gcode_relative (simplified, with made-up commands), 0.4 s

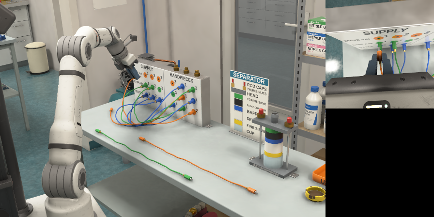R 520 490 159, 49 12 -86, 24 -97 0, 11. Base. Camera -160 -1192 722, 40 84 -37, 89 -45 -6

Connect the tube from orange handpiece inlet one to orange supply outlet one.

G91 G1 X26.6 Y5.7 Z0.3 A-0.1 B-0.8 C-0.5 S0.4
